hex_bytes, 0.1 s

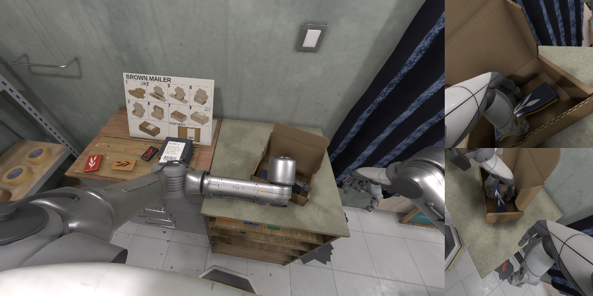R 442 564 251, 9 94 -33, -27 34 90, 42, tips 12 11 134, 16 91 135, 7 47 80, -11 43 71. L 235 649 376, 0 100 0, -46 0 -89, 51, tips 13 -17 134, 25 -85 135, 6 -84 135, -12 -82 131. Base. Head 15 50. Camera 1539, 0 77 64, 100 0 0

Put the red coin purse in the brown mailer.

8008008008008008009678008008008008008008008008008008008008008008008008008007ED8008008008008008008008008007FF80E804800800800800800
